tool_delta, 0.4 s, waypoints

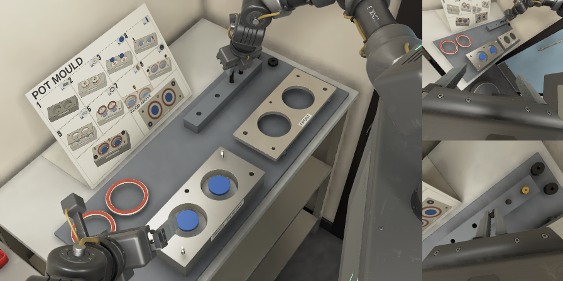R 44 1085 1136, -18 93 31, 87 1 49, 10. L -128 768 438, 23 66 72, 95 -32 0, 110. Base. Camera 2001, -1 78 63, 100 1 0

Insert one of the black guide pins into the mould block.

R490458432506500482490 L499501500 B500500500
